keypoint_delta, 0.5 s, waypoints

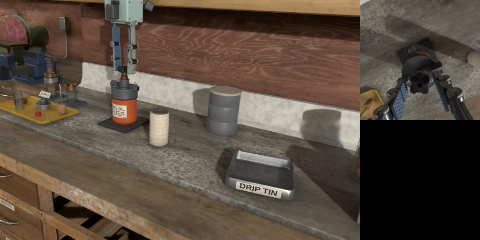R -156 157 863, 0 100 0, 78 0 -62, 48. Base. Camera 342, 2 35 94, 100 -6 0

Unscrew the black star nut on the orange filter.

R500500501568501522433500474 B500500500
